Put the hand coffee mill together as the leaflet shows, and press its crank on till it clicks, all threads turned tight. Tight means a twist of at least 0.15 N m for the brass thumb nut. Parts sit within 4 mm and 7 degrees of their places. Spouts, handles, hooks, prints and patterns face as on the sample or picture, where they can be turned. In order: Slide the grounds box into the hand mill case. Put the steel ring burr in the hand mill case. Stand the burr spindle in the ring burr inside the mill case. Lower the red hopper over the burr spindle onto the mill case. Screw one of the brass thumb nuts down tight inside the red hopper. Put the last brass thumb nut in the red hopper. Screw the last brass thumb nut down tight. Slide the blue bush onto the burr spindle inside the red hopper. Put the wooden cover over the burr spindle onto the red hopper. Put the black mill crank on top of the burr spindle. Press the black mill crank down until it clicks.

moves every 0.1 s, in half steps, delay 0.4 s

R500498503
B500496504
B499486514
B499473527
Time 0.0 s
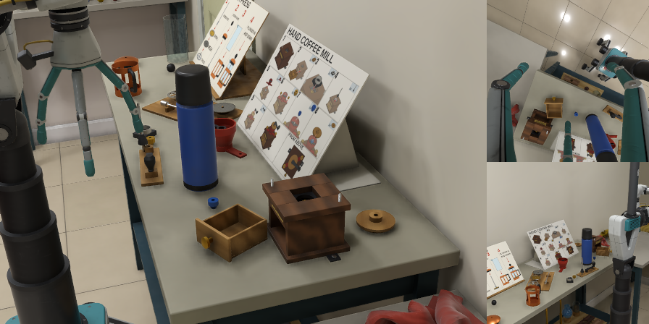C527 R426613490500600500480500598175t500404700i583548700m417548700e347554452

B498460539
B498451548
B498447552
B499449552
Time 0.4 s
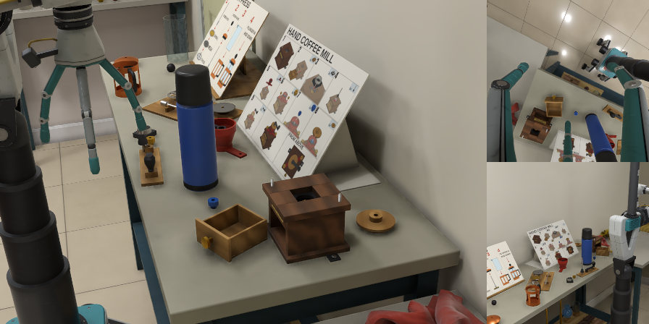C527 R429612490500600500477500597175t500404700i583548700m417548700e350554450

B499455547
B499464538
B500476526
B500490512
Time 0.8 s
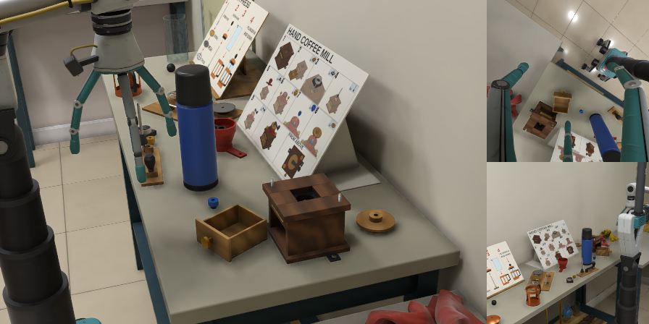C527 R447613480500600500464500593175t500404700i583548700m417548700e371554433

hold
hold
hold
hold
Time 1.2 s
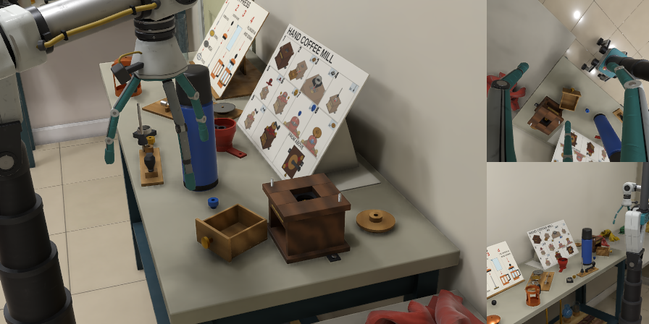C527 R462614476499600501455499589175t500404700i583548700m417548700e395554421

hold
hold
hold
hold
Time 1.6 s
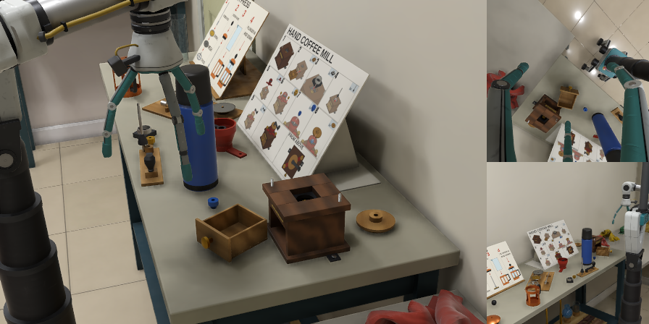C527 R459612480500600499455501589175t500404700i583548700m417548700e395554422

hold
R496496505
hold
hold
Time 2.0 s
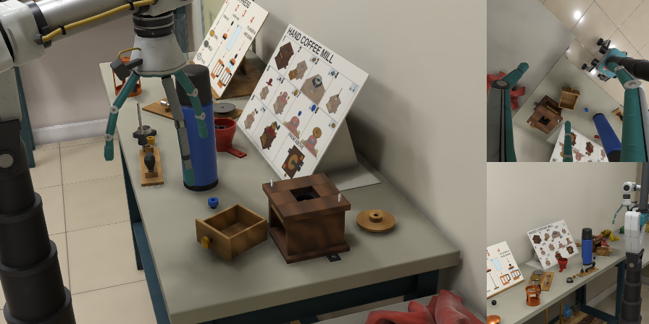C527 R461613477500600500455500589175t500404700i583548700m417548700e394554421

hold
R500500503
R500502503
R498508504501498502500e498514497
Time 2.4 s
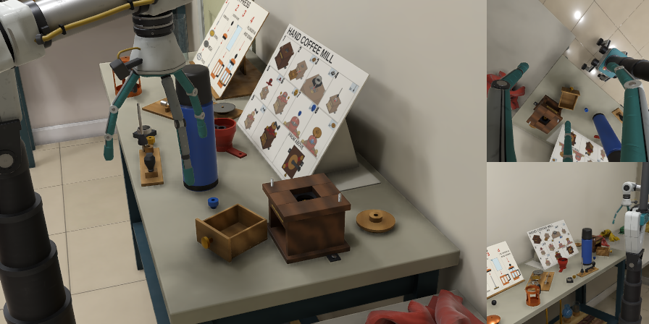C527 R460613478500600500455500589175t500404700i583548700m417548700e394554421

R497514507503494500500e500526497
R498522511504492502500e505542494
R500526514504490502500e511548495
R501530519504488502500e518552497
R503534522504486502500e520558498
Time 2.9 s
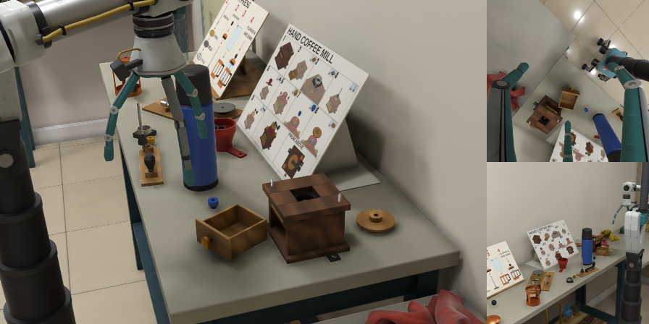C527 R460613478500600500455500589175t500404700i583548700m417548700e394554421

R504536527503484500500e520558498
R506536530503482500500e527556500
R509534533503480500500
R511530534502478499500
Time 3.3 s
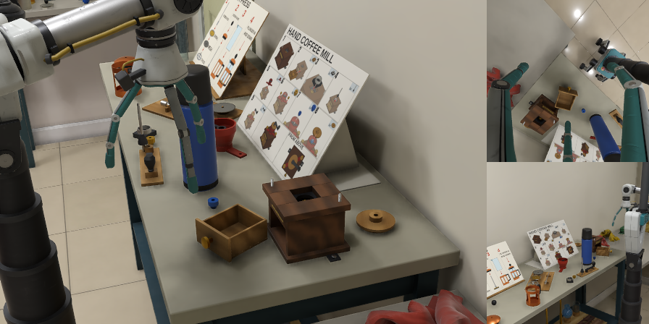C527 R460618480499600502451497587175t500404700i583548700m417548700e396561420

R512526535499476498500
R511522534498478497500
R511518534496478498500
R511514529496480498500
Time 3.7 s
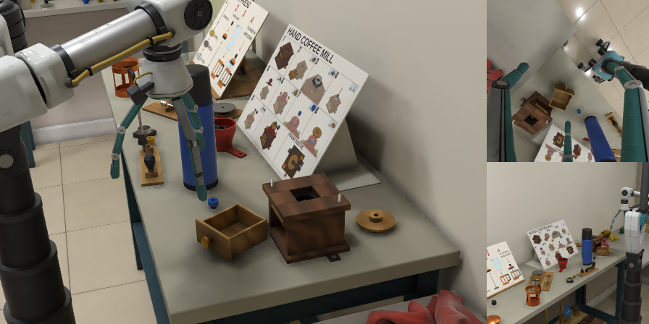C527 R462624484498600504442495582175t500404700i583548700m417548700e401570421

R511510526496482498500
R509506520496486498500
R507504517498488497500
R504502512498492497500
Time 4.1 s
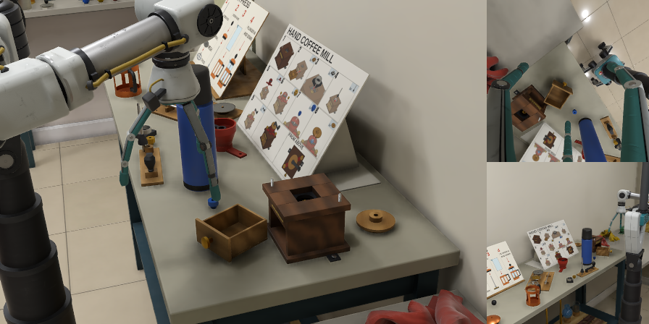C527 R464628489498600503433497574175t500404700i583548700m417548700e407570422

R501500509
R501498504499498498500
hold
hold
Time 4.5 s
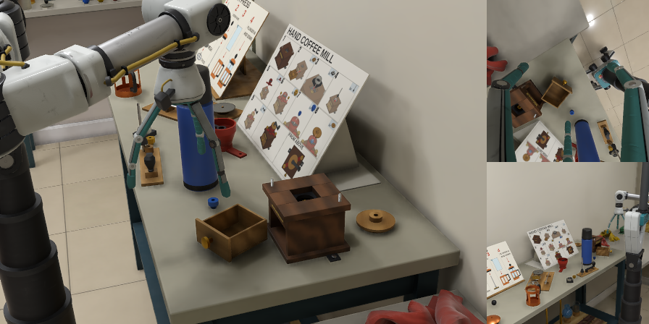C527 R466630493499600501426499567175t500404700i583548700m417548700e413569423

hold
hold
hold
R497496502
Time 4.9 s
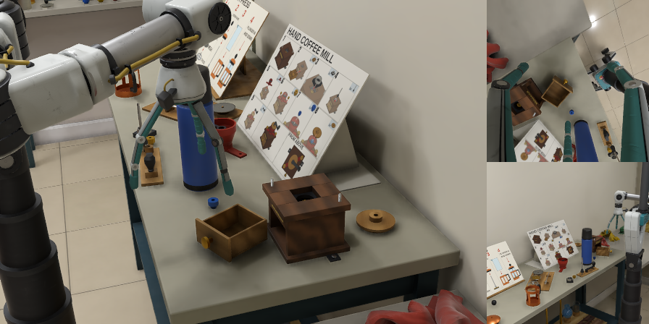C527 R467630493500600500425500566175t500404700i583548700m417548700e413569424

R495496503
hold
R495496503
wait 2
R498494504500498500500t500504500i497498500m503498500
R500492507500496500500t500509500i492495500m508495500
R500490510500494500500t500512500i490494500m510494500
R501494512500494500500t500511500i490495500m510495500
R500506514500490500500t500511500i490495500m510495500
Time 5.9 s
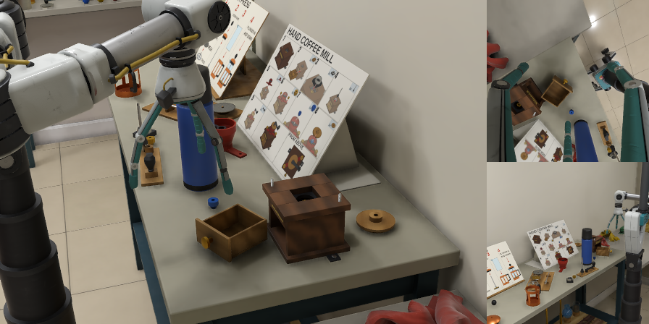C527 R466630493500600500425500566175t500404700i583548700m417548700e413569424

R503520518500488500500t500511500i491495500m509495500
R503534522500484500500t500511500i491494500m509494500
R506542525500484500500t500511500i491494500m509494500
R507546527500482500500t500511500i490494500m510494500
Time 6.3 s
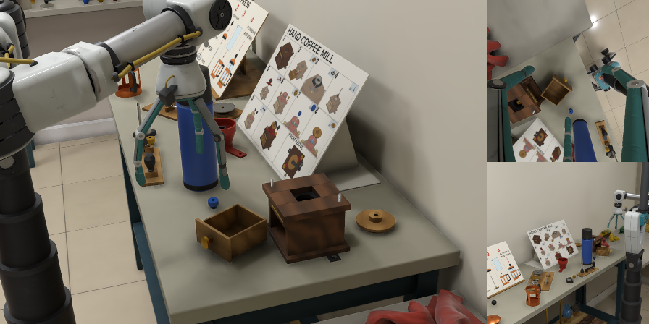C527 R467629494500600500423500564153t500417700i572541700m428541700e415569424

R507548527500482500500t500511500i490495500m510495500
R507550527500482500500t500511500i490495500m510495500
R507550527499482498500t500511500i490494500m510494500
R507550527500482497500t500511500i490494500m510494500
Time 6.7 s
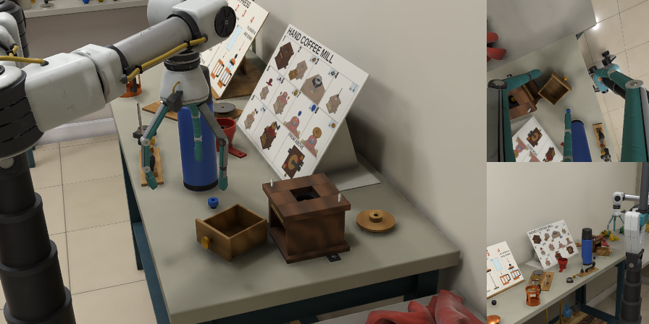C527 R468635498500600500418500557120t500434700i558533700m442533700e419569425

R507550527500480497500t500512500i490494500m510494500
R506550525500482500500t500512500i490494500m510494500
R506548525500482500500t500512500i489494500m511494500
R506546525500484500500t500512500i489494500m511494500
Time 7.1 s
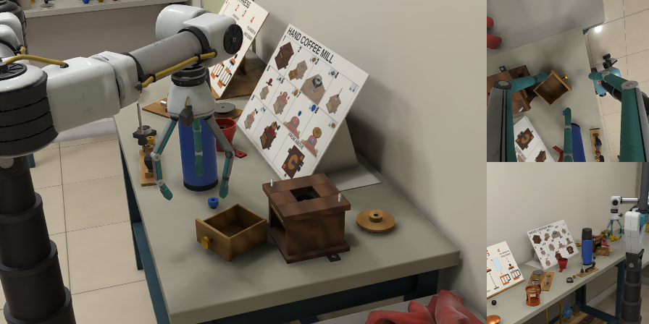C527 R469642501499600500413499549094t500447700i547527700m453527700e422569427

R503544522502484499500t500513500i489494500m511494500
R501536516t500513500i489494500m511494500
R501528512500492500500t500506500i489493500m511493500
R500522507t500506500i495497500m505497500
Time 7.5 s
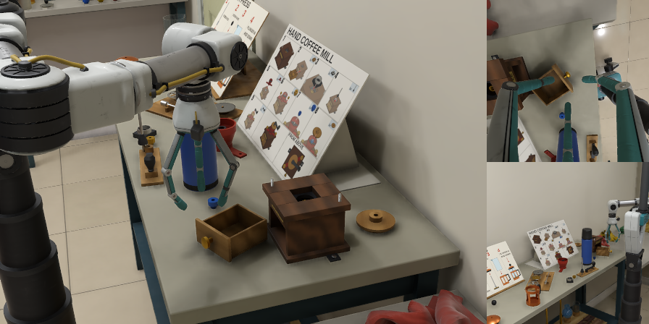C527 R471650505500600500408500540064t500463700i533519700m467519700e427570429

R499520506500496500500t500502499i499499499m501499499
R498514504t500512497i488493496m512493496
Rt500501500i498499500m502499500
Rt500508498i489494497m511494497
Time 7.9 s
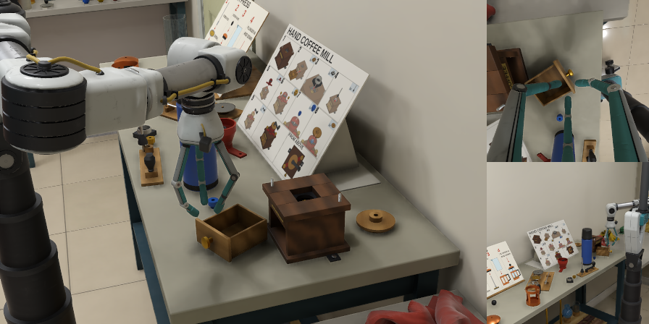C527 R472657508500600500406500533031t500479700i519511700m481511700e431571431

Rt500496502i505503502m495503502
Rt500496501
hold
R498504501
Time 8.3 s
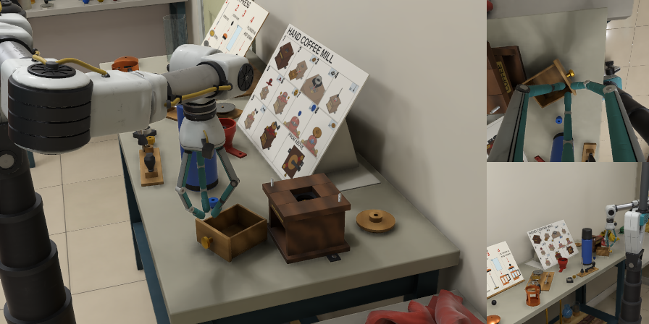C527 R472660509500600500405500532013t500487698i511506698m489506698e432571432

R500516503
R501530502499500498500
R501538502
R500536500
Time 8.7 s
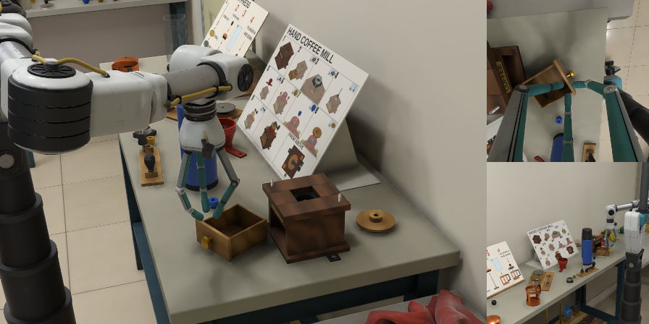C527 R472660509500600500405500532023t500482699i515509700m485509700e432571432

R498528501
R497518500
hold
R497502502
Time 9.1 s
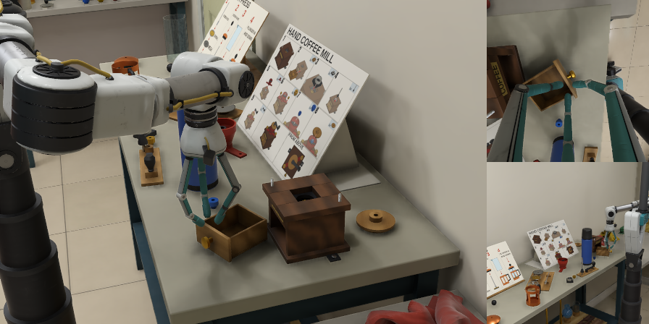C527 R473664509500600500405500531023t500482699i515509700m485509700e433572432

hold
hold
hold
Rt500503500i497498500m503498500
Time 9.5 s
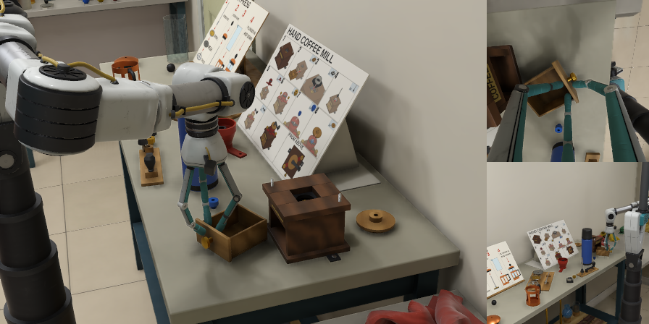C527 R473668509500600500405500532023t500482699i515509700m485509700e434572433

Rt500505500i496497500m504497500
Rt500505500i495497500m505497500
Rt500505500i495497500m505497500
Rt500504499i495497498m505497498
Rt500516493i479488490m521488490
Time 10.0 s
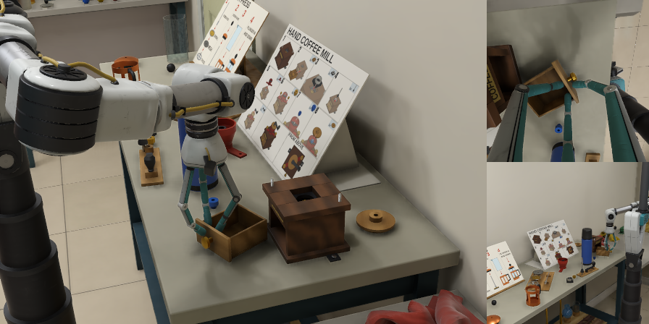C527 R473669509500600500405500532017t500485699i513507700m487507700e434572433

R498496501t500529486i463479478m536481479
R498484501t500531484i458475473m536483478
R497468500t500530485i457472472m537484479
R498442497499502498500t500532483i459469471m542480473
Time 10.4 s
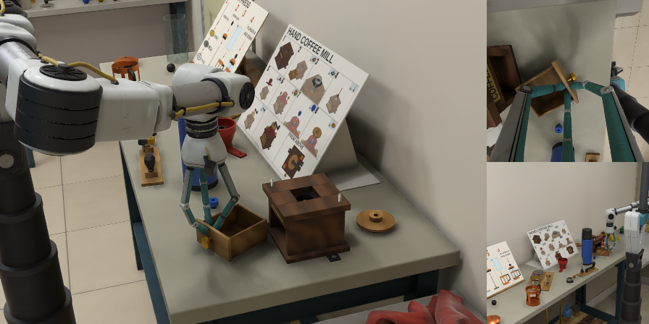C527 R473669509500600500405500532008t500490699i510506699m492504699e434572433

R498428490499506496500t500533483i462466471m544481472
R502442472499514491500
R502470457498520490500
R502502462499518491500t500532484i465466472m543483473
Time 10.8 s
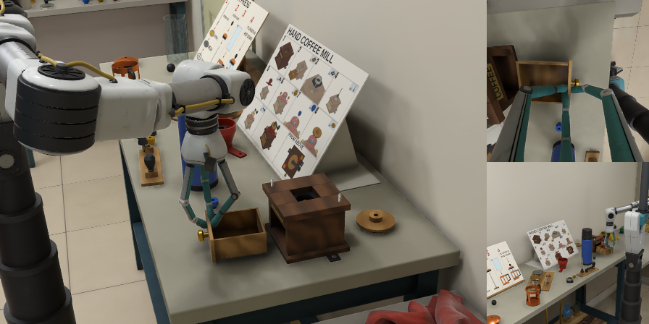C527 R473665509500600500405500532002t500495696i502509697m494497696e433572432

R502522474498512494500
R500522490t500531484i466466473m543484474
Rm542484474
Rt500531485m542485475
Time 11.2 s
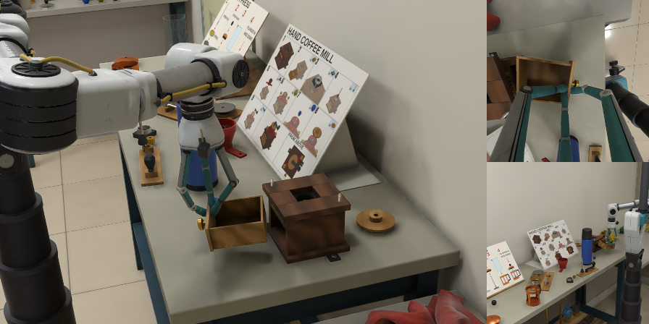C527 R474658504504600499408505539002t500495696i500509697m494495696e428570430

Ri466467473
R497498502m542484474
Rm542484475
R500498503498492501500i467467474m542485475
